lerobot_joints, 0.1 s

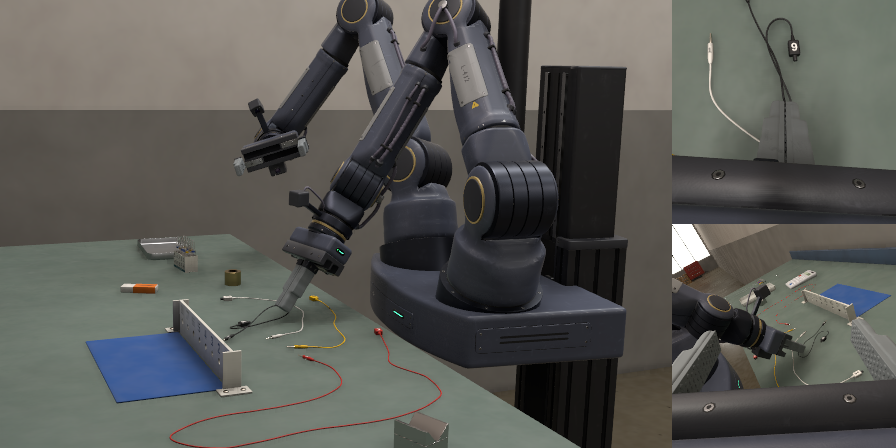R joints 50 15 7 119 52 92 53, 334 -227 226, 23 97 -7, 92 -24 -32, 110. L joints 91 -60 133 132 129 -9 122, 360 43 29, 56 20 -80, 34 -94 0, 0. Torso joints 511. Camera 645 1383 397, -26 -95 -17, -97 26 2
{"right_j1.pos": 50.1, "right_j2.pos": 14.6, "right_j3.pos": 6.8, "right_j4.pos": 119.3, "right_j5.pos": 52.1, "right_j6.pos": 91.7, "right_j7.pos": 53.3, "right_grip.pos": 100, "left_j1.pos": 91.4, "left_j2.pos": -59.8, "left_j3.pos": 133.3, "left_j4.pos": 131.7, "left_j5.pos": 129.4, "left_j6.pos": -9.4, "left_j7.pos": 122.0, "left_grip.pos": 0, "t1.pos": 510.6}

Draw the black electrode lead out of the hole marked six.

{"right_j1.pos": 50.1, "right_j2.pos": 14.5, "right_j3.pos": 6.8, "right_j4.pos": 119.3, "right_j5.pos": 52.1, "right_j6.pos": 91.7, "right_j7.pos": 53.4, "right_grip.pos": 100, "left_j1.pos": 93.9, "left_j2.pos": -58.6, "left_j3.pos": 139.2, "left_j4.pos": 127.7, "left_j5.pos": 133.1, "left_j6.pos": -16.8, "left_j7.pos": 122.1, "left_grip.pos": 0, "t1.pos": 510.6}
